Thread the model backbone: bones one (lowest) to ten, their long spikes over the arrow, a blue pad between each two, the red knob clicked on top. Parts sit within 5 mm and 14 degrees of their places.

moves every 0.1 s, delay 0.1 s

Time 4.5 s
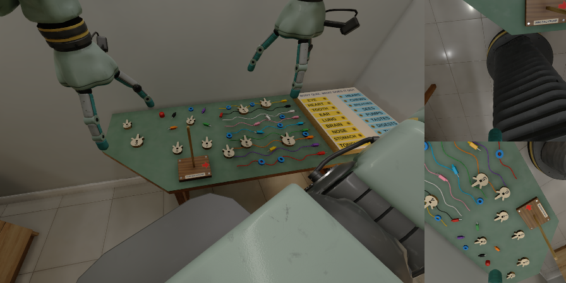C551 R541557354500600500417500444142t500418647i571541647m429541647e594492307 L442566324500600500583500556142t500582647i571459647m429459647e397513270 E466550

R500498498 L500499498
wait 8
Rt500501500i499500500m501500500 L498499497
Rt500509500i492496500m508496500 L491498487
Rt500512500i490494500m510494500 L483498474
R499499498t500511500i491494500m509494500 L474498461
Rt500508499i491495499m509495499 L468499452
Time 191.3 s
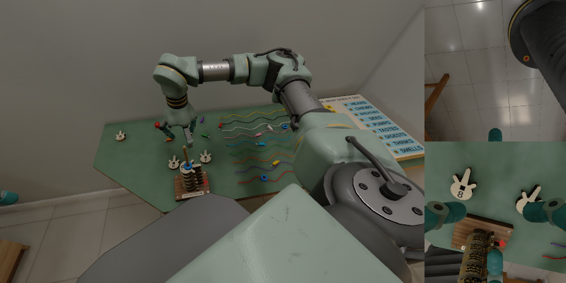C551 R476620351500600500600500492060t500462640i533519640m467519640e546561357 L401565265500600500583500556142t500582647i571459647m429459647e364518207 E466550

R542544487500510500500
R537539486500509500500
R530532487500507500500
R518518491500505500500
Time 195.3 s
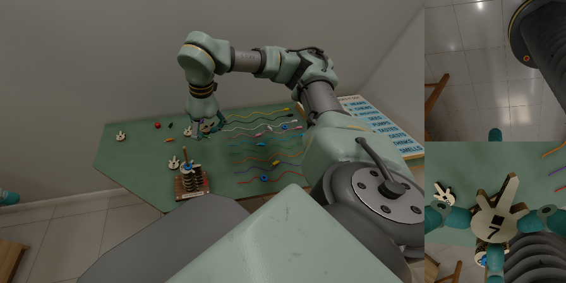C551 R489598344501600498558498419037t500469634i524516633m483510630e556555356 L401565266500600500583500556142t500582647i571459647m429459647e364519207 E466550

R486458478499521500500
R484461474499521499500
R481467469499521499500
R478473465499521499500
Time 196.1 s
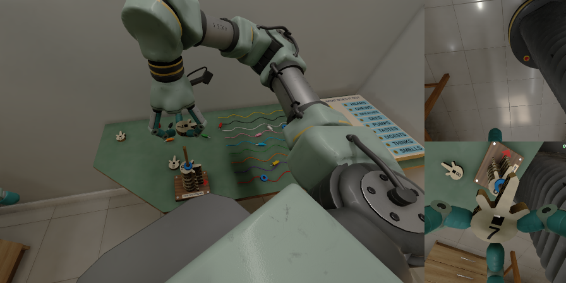C551 R475579321501600496509496401037t500469634i524516633m483510630e530546357 L401565266500600500583500556142t500582647i571459647m429459647e364519207 E466550

R490502481
R496501492500504500500
R500499498500501501500
hold
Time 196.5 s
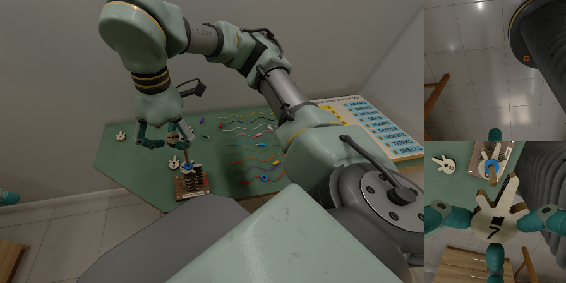C551 R472580317501600496501496400037t500469634i524516633m483510630e524547356 L401565266500600500583500556142t500582647i571459647m429459647e364519207 E466550

hold
R507504504501500499500
R511508508501500497500
R511510508
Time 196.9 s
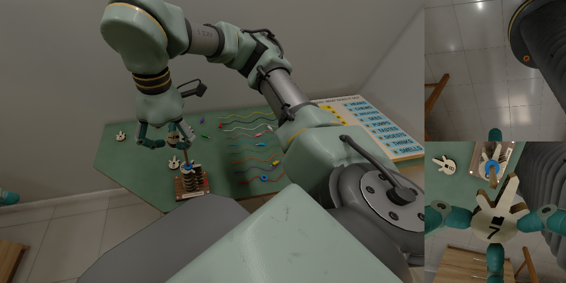C551 R473582318502600497501497400037t500469634i524516633m483510630e526548357 L401565266500600500583500556142t500582647i571459647m429459647e364519207 E466550

R507510504
R503512501501499500500
R501513499
R501511499
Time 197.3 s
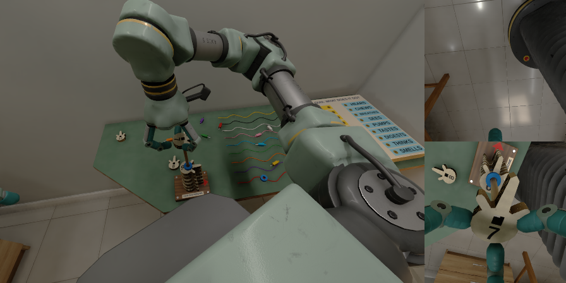C551 R474586319503600497501497400037t500469634i524516633m483510630e528550357 L401565266500600500583500556142t500582647i571459647m429459647e364519207 E466550

R501509499
R501507500
R501505500
R501504499
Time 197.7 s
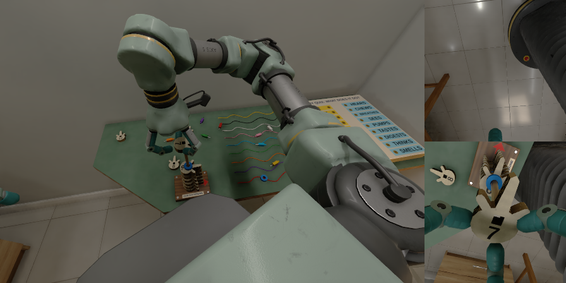C551 R474589319503600498501498400037t500469634i524516633m483510630e528553357 L401565266500600500583500556142t500582647i571459647m429459647e364519207 E466550

R501504499
R501506499
R501509500
R501519500
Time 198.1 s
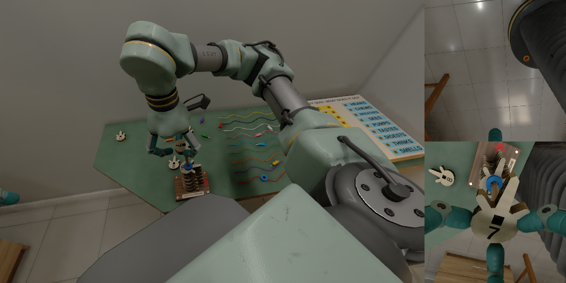C551 R474592319503600498501498400037t500469634i524516633m483510630e528555357 L401565266500600500583500556142t500582647i571459647m429459647e364519207 E466550

R501529500
R501536499
R501536499
R501530499
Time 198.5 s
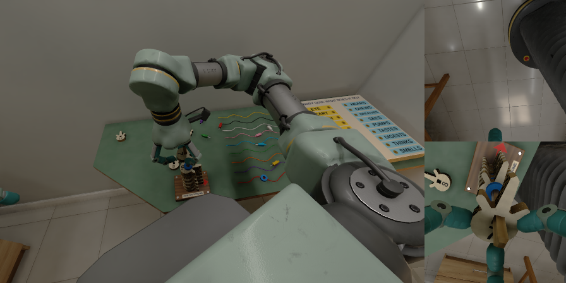C551 R474604319504600498501498400037t500469634i524516633m483510630e530563357 L401565266500600500583500556142t500582647i571459647m429459647e364519207 E466550

R502521499500500500500t500504498i496494498
R502511499t500501499i499498499
Rt500499500i501500500m499500500
Rt500499502i502501500m498501500
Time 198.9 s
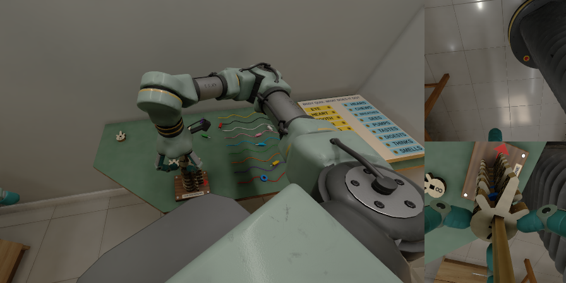C551 R475610319504600497501497400038t500468634i524516633m483510630e530567356 L401565266500600500583500556142t500582647i571459647m429459647e364519207 E466550

Rt500497505i503502500m496502500
Rt500495506i504502501m496503500
Rt500493508i508503507m488507509
Rt500494504i506502506m489507508
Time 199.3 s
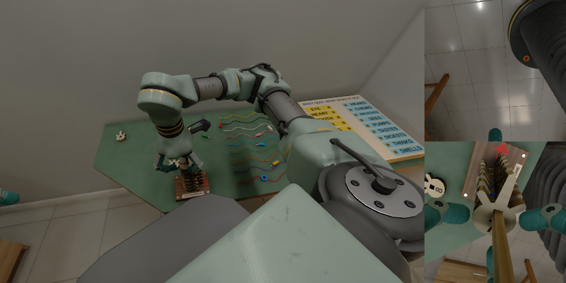C551 R475610319504600497501497400050t500462641i529519635m477513632e531567356 L401565266500600500583500556142t500582647i571459647m429459647e364519207 E466550

Rt500500499i504500504m491505507
hold
Rt500501498m498501501
Rt500500499
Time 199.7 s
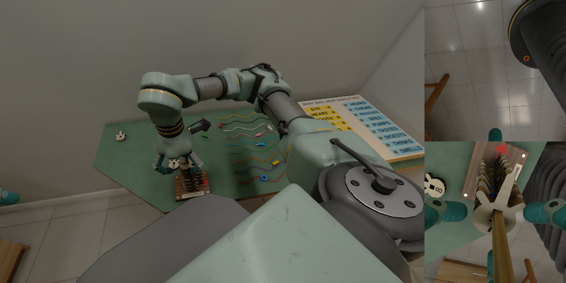C551 R475610319504600497501497400059t500462640i533519639m469518639e531567356 L401565266500600500583500556142t500582647i571459647m429459647e364519207 E466550

Rt500501498
Rt500501499m499500500
hold
hold
R498484498
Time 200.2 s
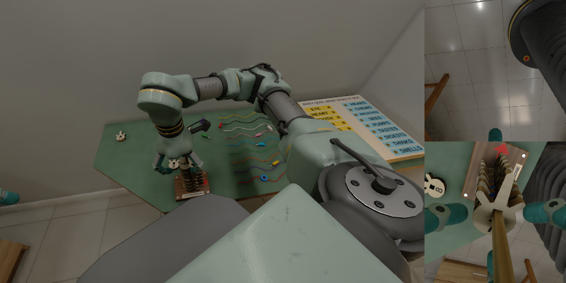C551 R475610319504600497501497400059t500462639i533519639m468519639e531567356 L401565266500600500583500556142t500582647i571459647m429459647e364519207 E466550

R496467497
R496448497500501500500
R501440498500502500500
R510436502
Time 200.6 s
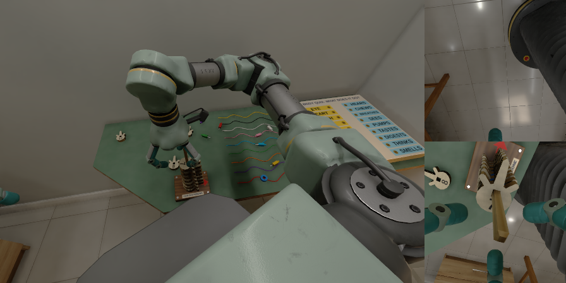C551 R473595319503600498500498400059t500463639i533519639m468518639e527556357 L401565266500600500583500556142t500582647i571459647m429459647e364519207 E466550

R521439507500501501500t500502498i496498495m504498495e517459501
R535449514501501501500t500510493i491495493m509495493e536465501
R547462521501502501500t500506498i497498499m503498499e554475500
R556477526t500499500i499499497m501499497
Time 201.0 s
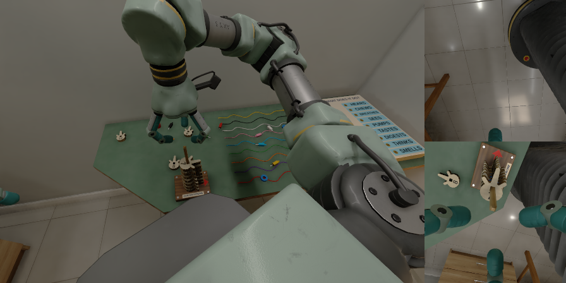C551 R484576323502600499498499400045t500470635i527516634m474515634e538543357 L401565266500600500583500556142t500582647i571459647m429459647e364519207 E466550

R559490529500502500500t500503498i498499498m502499498
R560501530t500500496i498499497m502499497
R559508530500501500500t500502497i497498499m503498499
R558513530501501500500t500501499m502499500
